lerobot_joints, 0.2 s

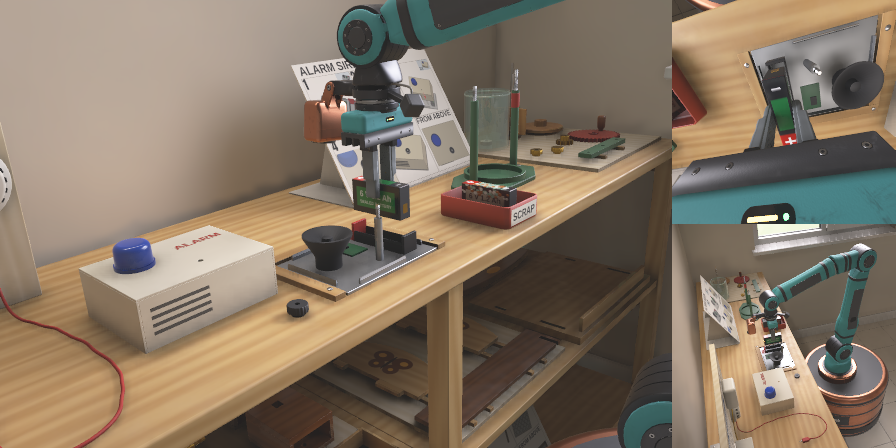R joints 5 -14 120 0 74 10, 501 -35 99, 0 0 -100, 25 97 0, 24. Camera 84 771 358, 50 -80 -33, -86 -51 -6
{"j1.pos": 4.6, "j2.pos": -14.0, "j3.pos": 119.6, "j4.pos": 0.3, "j5.pos": 74.4, "j6.pos": 9.8, "grip.pos": 21}

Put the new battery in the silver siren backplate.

{"j1.pos": 4.7, "j2.pos": -14.0, "j3.pos": 120.2, "j4.pos": 0.3, "j5.pos": 73.9, "j6.pos": 9.4, "grip.pos": 0}
